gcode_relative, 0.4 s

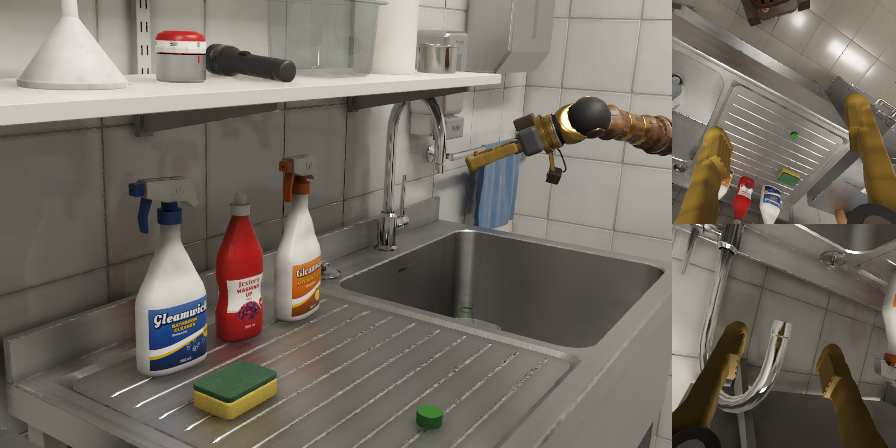R 516 -574 1135, 77 -46 -44, 51 86 0, 65. L 434 -8 1336, 0 0 -100, 0 100 0, 100. Camera 1030 750 1357, -18 -95 -25, -98 17 3

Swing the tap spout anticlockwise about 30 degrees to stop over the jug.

T1 G91 G1 X0.0 Y0.5 Z1.3
